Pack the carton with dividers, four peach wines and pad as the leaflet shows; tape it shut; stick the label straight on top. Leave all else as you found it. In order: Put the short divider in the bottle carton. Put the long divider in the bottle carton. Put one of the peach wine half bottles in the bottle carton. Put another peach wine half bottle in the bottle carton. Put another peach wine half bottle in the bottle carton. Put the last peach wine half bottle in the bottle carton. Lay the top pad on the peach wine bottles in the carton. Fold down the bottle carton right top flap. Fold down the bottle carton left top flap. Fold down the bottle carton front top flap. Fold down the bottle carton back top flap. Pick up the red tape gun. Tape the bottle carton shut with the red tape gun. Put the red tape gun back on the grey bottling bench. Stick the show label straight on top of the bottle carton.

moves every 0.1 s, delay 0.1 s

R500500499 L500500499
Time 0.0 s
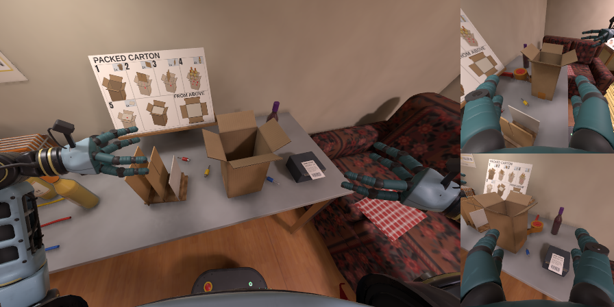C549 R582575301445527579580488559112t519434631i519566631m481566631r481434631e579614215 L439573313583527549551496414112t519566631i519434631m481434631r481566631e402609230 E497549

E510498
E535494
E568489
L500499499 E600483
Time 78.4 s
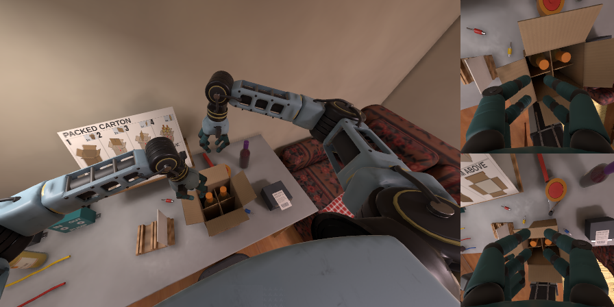C552 R483608335483599497597517518019t519483631i519518631m481517632r481483631e566565319 L465624299518598504598482513018t518517631i519483631m481483631r481517631e394568251 E477552

R490514477 L443504463499506500500
R495508487 L443508463498506501500
R498503494499501501500 L443511463498505501500
L444514464498505501500
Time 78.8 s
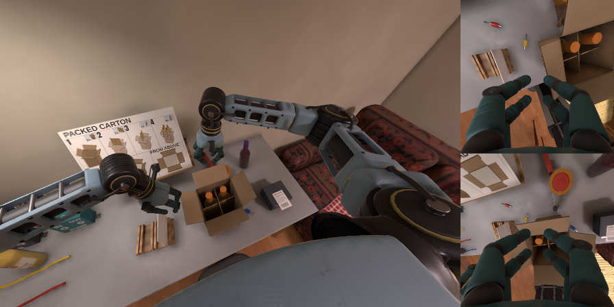C551 R480612330483599497597517516019t519483631i519518631m481517632r481483631e564567319 L446626287518598503598482506018t518517631i519483631m481483631r481517631e382566232 E477552

L446516464499505500500
L450517467499505500500
L455515470499505501500
L465512477499504501500
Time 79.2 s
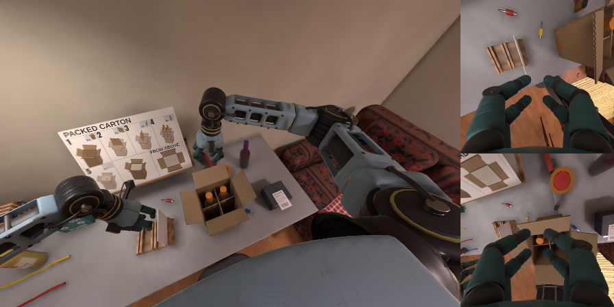C551 R480612330482598497597518516019t519483631i519518631m481517632r481483631e564567319 L428632276518598501598482501018t518517631i519483631m481483631r481517631e377563213 E477552

L476509484
L488505491
L495502496
hold
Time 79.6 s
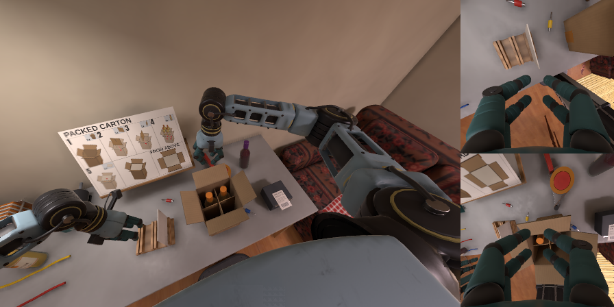C551 R480612330483598497597518516019t519483631i519518631m481517632r481483631e564567319 L421634272518598500598482499018t518517631i519483631m481483631r481517631e376562207 E477552

hold
hold
hold
hold
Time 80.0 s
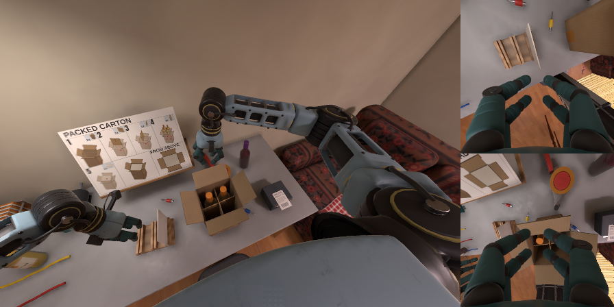C551 R480612330483598497597518516019t519483631i519518631m481517632r481483631e564567319 L421634272518598500598482499018t518517631i519483631m481483631r481517631e376562206 E477552

R502500500 L503500500
R503500501 L503500501
hold
hold
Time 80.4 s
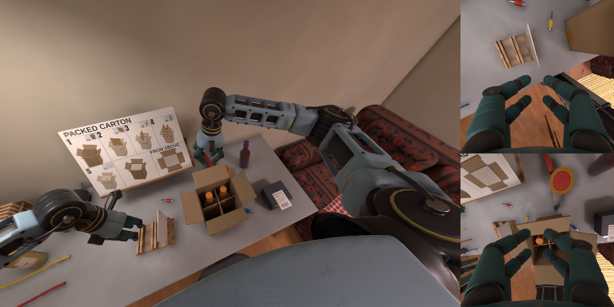C551 R480612330483598497597518516019t519483631i519518631m481517632r481483631e565567319 L421634272517598500598483499018t518517631i519483631m481483631r481517631e376562207 E477552

hold
hold
B500502500
B501506502
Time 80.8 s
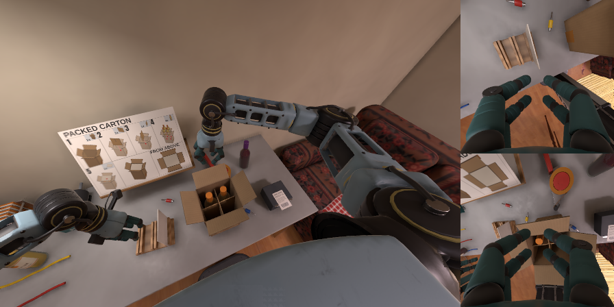C551 R480612330482598497597518516019t519483631i519518631m481517632r481483631e564567319 L421634272517598500598483499018t518517631i519483631m481483631r481517631e376562207 E477552

B502513504
B503519506
B504526507
B505532509
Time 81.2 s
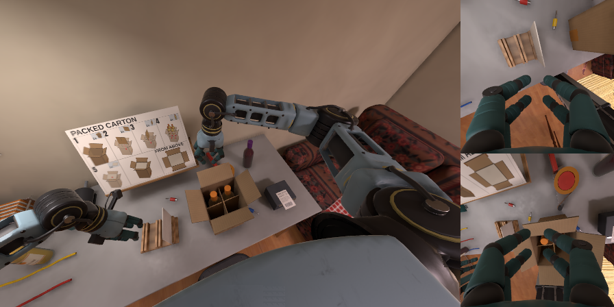C552 R480612330482598497597518516019t519483631i519518631m481517632r481483631e563567319 L421634272517599500599483499018t518517631i519483631m481483631r481517631e375562207 E477552

L499500498 B506538511
B507543512
B508548514
B508553515
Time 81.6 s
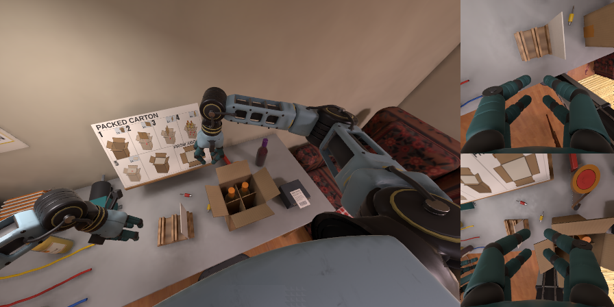C552 R480612330482598497597518516019t519483631i519518631m481517632r481483631e564567319 L421634272517598500598483499018t518517631i519483631m481483631r481517631e375562207 E477552

B509556516
B509560517
B509562518
B510565519
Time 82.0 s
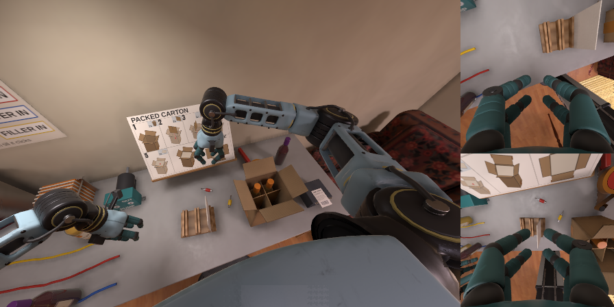C552 R480612330482598497597518516019t519483631i519518631m481517632r481483631e564567318 L422634272517598500598483499018t518517631i519483631m481483631r481517631e376562207 E477552

B510566519
B510567519
B510567519
B510566519
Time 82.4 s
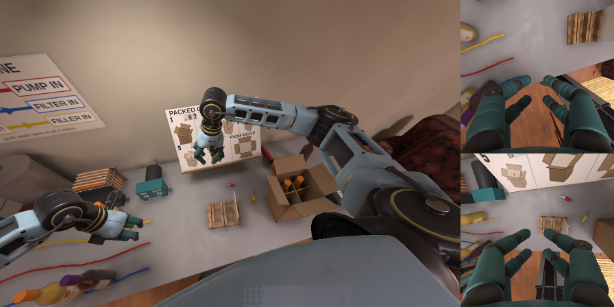C551 R480612330483598497597518516019t519483631i519518631m481517632r481483631e565567319 L422634272518598500598482499018t518517631i519483631m481483631r481517631e376562207 E477552

B510565519
B510563518
B509560517
B508557516
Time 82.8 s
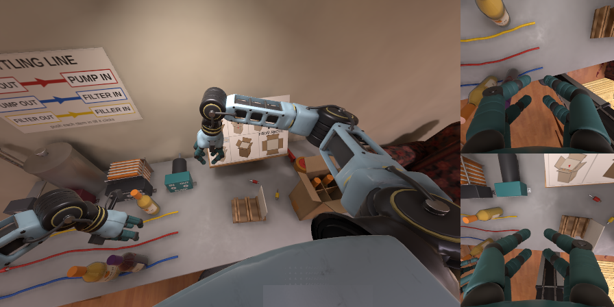C551 R480612330483598497597518516019t519483631i519518631m481517632r481483631e565567319 L422635272518598500598482499018t518517631i519483631m481483631r481517631e377562207 E477552

B508553516
B508549514
B507544513
B506539511
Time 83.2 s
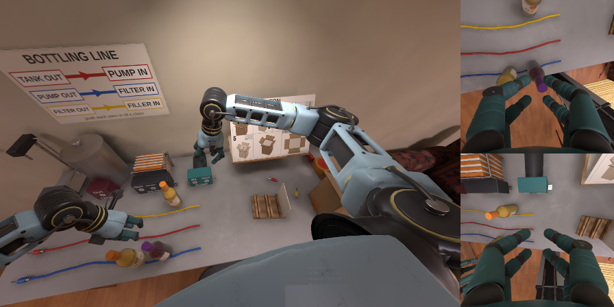C551 R481612330483598497597518516019t519483631i519518631m481517632r481483631e566567319 L422634273518598500598482499018t518517631i519483631m481483631r481517631e377562208 E477552

B505533510
B504527508
B503521506
B503515504
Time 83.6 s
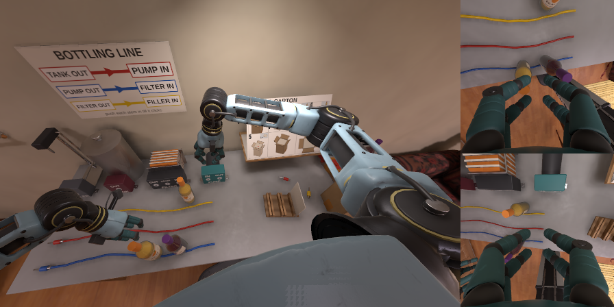C551 R481612330483598497597518516019t519483631i519518631m481517632r481483631e566567319 L422635273518598500598482499018t518517631i519483631m481483631r481517631e377562208 E477552

B502508502
hold
hold
hold
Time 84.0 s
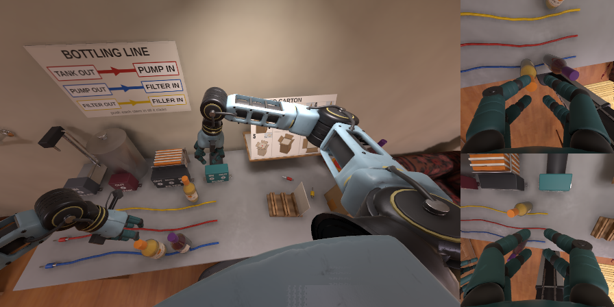C551 R481612330483598497597518516019t519483631i519518631m481517632r481483631e565567319 L422634273518598500598482499018t518517631i519483631m481483631r481517631e377562207 E477552

hold
hold
hold
hold
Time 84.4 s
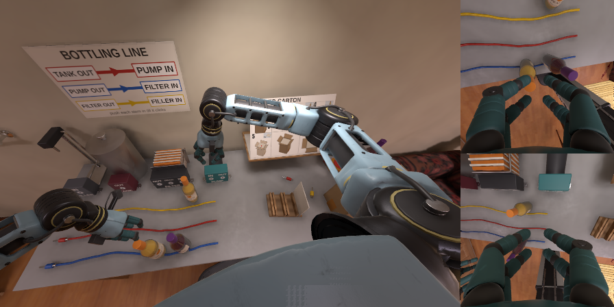C551 R480612330483598497597518516019t519483631i519518631m481517632r481483631e565567319 L422634273518598500598482499018t518517631i519483631m481483631r481517631e376562207 E477552

hold
hold
R495505499t500496500i500503500m500504500r500496500 L502503494t500504500i500496500m500496500r500504500
R487512499 L502507488500499500500
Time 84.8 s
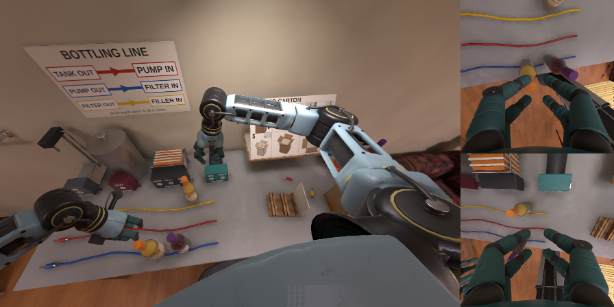C551 R480612330482598497597518516020t519482631i519518631m481518632r481482631e564567319 L422635272517598500598483499019t518518631i519482631m481482631r481517631e376562207 E477552

R475523498t500497500 L502510484
R466531498500499500500 L501510484500498500500
R458538498 L501507489
R454542498501499500500
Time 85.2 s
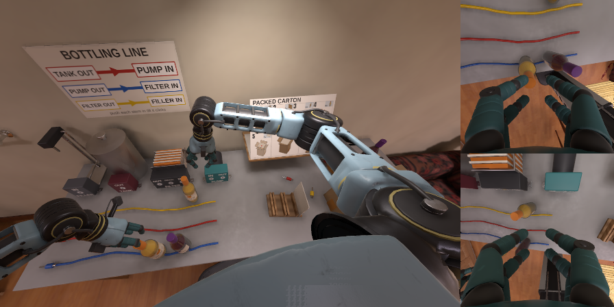C551 R469622330483598496597517516026t519479631i519521631m481521632r481479631e554571319 L422638268518598500598482501026t518521631i519479631m481479631r481521631e376562203 E477552

R454542498
R458538497
R468529498 L502499499
R479519498
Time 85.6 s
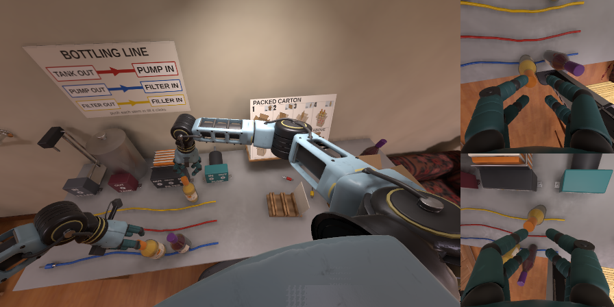C551 R454635330484599496597516517026t519479631i519521631m481521632r481479631e538575315 L422638267518598500598482501026t518521631i519479631m481479631r481521631e377562203 E477552

R489511499
R496505499501499501500
R499502499
hold
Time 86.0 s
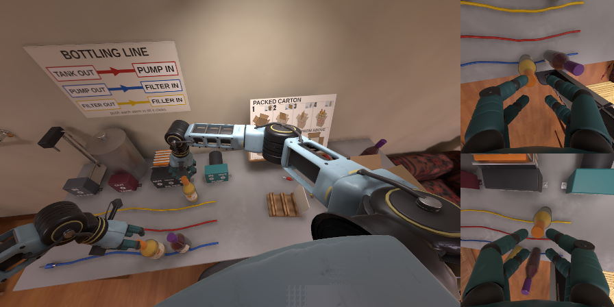C551 R451638330483599497597517518026t519479631i519521631m481521632r481479631e534576314 L422638267518598500598482501026t518521631i519479631m481479631r481521631e376562203 E477552

hold
hold
R500505500 L499505498
R499511500 L498511497
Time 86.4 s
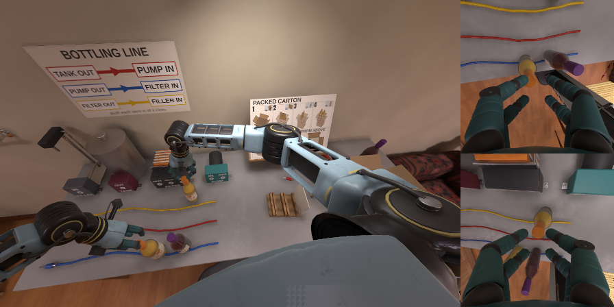C551 R451639330483599497597517518026t519479631i519521631m481521632r481479631e534577314 L422639267518598500598482501026t518521631i519479631m481479631r481521631e376562203 E477552

R497517501501501501500 L497517496500501501500
R497519501 L497519496
R498519500 L499520497
R500519500t500505500i500494500m500494500r500506500 L500519499t500494500i500506500m500505500r500495500
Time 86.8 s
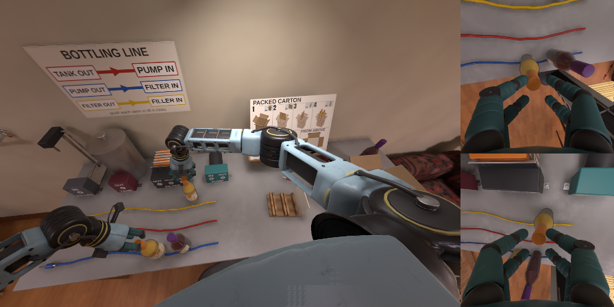C551 R449645330483598497597518517026t519479631i519521631m481521632r481479631e532579312 L421645266517599500599483500026t518521631i519479631m481479631r481521631e377564203 E477552

R501517499 L501518499
R501514499t500505500i500494500m500494500r500506500 L502515499t500494500i500506500m500505500r500495500
R502509499t500505500i500494500m500494500r500506500 L502509499t500494500i500506500m500505500r500495500
Rt500505500i500494500m500494500r500506500 Lt500494500i500506500m500505500r500495500
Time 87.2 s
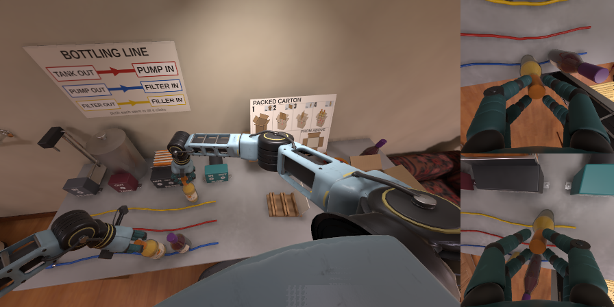C551 R449650330483598497597518517013t519485631i519514631m481515632r481485631e531581311 L421651266517599500599483500012t518514632i519485631m481484631r481515631e377566205 E477552

Rt500505500i500494500m500494500r500506500 Lt500494500i500506500m500505500r500495500
Rt500505500i500494499m500499499r500501499 Lt500494500i500506500m500505500r500495500
Rt500505500i500494499r500500499 Lt500494500i500506500m500505500r500495500
Rt500505500i500495500m500501499 Li500507499m500505500r500495500
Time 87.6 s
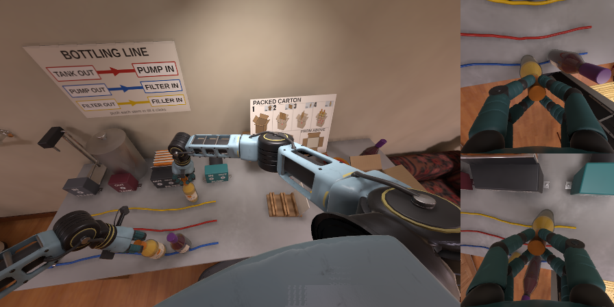C551 R449651330483598498597518517000t519491631i519507631m481513631r481488631e531581311 L421651266517599500599483500000t518507632i519491632m481489631r481510631e377566205 E477552

Ri500498500m500498500r500501500 Lt500497499m500505500r500495500
Rt500506497i500491496m500488496r500512496 Li500503499r500497500
Rt500508495i500486492m500483493r500516493 Lt500488494i500519491m500517492r500484492
R501498500t500501498i500496497m500495498r500505498 L501499499t500478487i500532479m500530480r500471480
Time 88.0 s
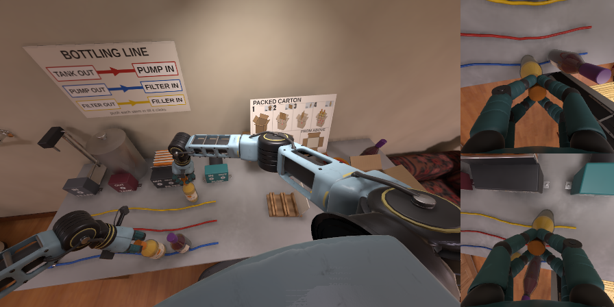C551 R449651330483598498597518517000t519494630i519506631m481507630r481493630e531581311 L421651266517599500599483500000t519506632i519493632m481492632r481507631e377566205 E477552

R501491500t500510496i500484492m500486494r500513494 L501492499t500475484i500536473m500534475r500467475
R501481499t500517492i500475485m500477487r500523487 L501484500t500481488i500530479m500526482r500474482
R501468498500499500500t500520489i500470480m500473483r500527483 L502471500t499479486i500533476m500529479r500471479
R499457497t499521486i500467476m500471479r500530479 L502462500500501500500t499477485i500536473m500532476r500468476
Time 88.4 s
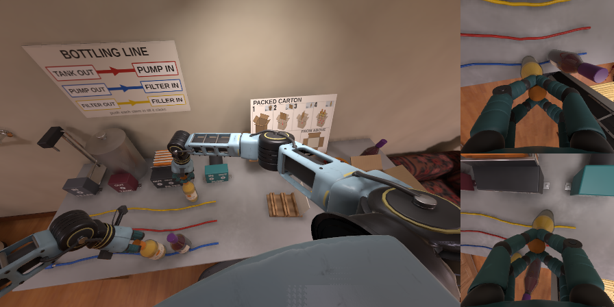C552 R449647330483598498597517517000t519495630i519505631m481505629r481494629e533579311 L421647266517599500599483500000t519503630i519494632m481495630r481505630e378564203 E477552

R496444496500497500500t499523485i500464472m500468476r500532476 L501453503500503500500t499475483i500539468m500535472r500465472
R492437496500495500500t499524484i500463470m500467474r500533474 L500444506500505500500
R488432496500494500500 L499438509500506500500
R486432496499494500500 L499436511500507500500
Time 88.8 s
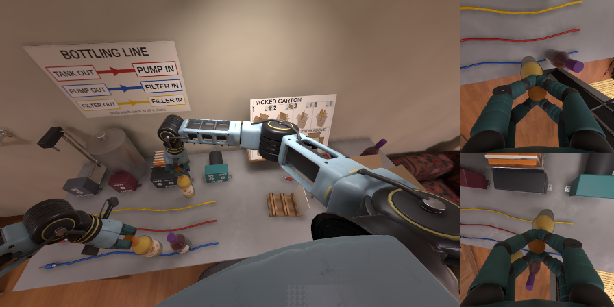C552 R446627329483598497596518522000t519496630i519505631m481505629r481495629e531571315 L420630268517599500598483496000t519503630i519494632m481495630r481505630e376559201 E477552

R486431495499494500500 L499436511500508500500
R487430494500493500500 L499436511499508500500
R487430494500493500500 L500435510499508500500e498486517
R487430494500493500500 L500435511499508500500e498486520
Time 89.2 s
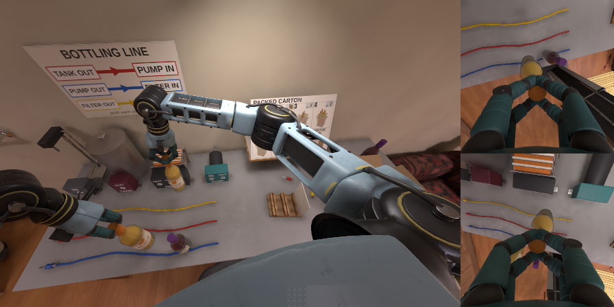C552 R441604328483598496594517529000t519496630i519505631m481505629r481495629e525560315 L420608271517599498598483487000t519503630i519494632m481495630r481505630e376555204 E477552

R487431494500494500500 L500435511500508500500e499485522
R487432494500494500500 L499436511500508500500e500486524
R488436495500494500500 L499440510500507500500
R490442495500494501500 L500448508500507500500
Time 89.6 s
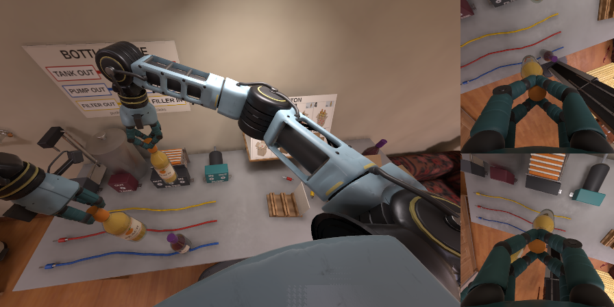C552 R435582326484598494592517536000t519496630i519505631m481505629r481495629e517547311 L418587275516599497596483478000t519503630i519494632m481495630r481505630e376551211 E477552

R493454495 L501460506
R496467496501497501500 L501471504500504500500
R500481497 L502482502
R502490498
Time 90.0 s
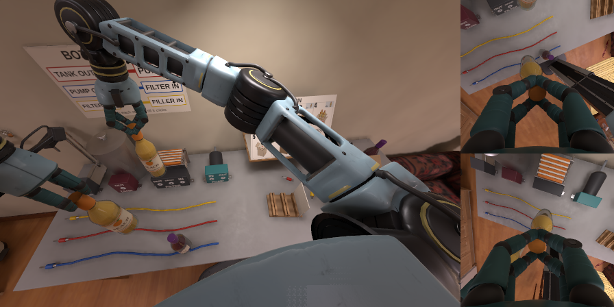C552 R433569326484598493590518540000t519496630i519505631m481505629r481495629e512539306 L418577278516599496595483473000t519503630i519494632m481495630r481505630e377548216 E477552

R503495498500500500500
hold
hold
hold
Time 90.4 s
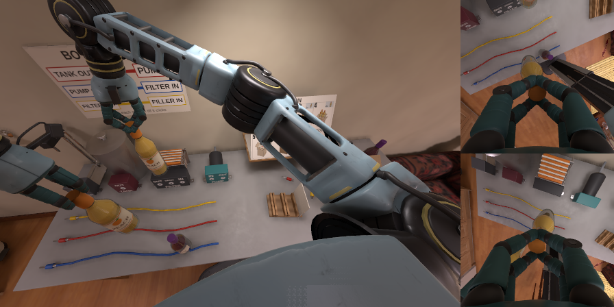C552 R432569326484598493590518540000t519496630i519505631m481505629r481495629e511539306 L418576278516599495595483472000t519503630i519494632m481495630r481505630e377548216 E477552

hold
hold
R505498498
R506498498
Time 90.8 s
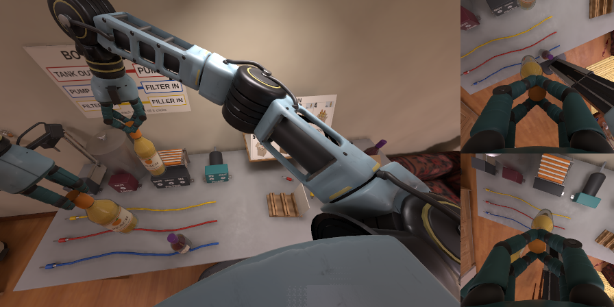C552 R433569326484598493590518540000t519496630i519505631m481505629r481495629e511539306 L418576278516599495595483472000t519503630i519494632m481495630r481505630e377548216 E477552

hold
hold
hold
hold
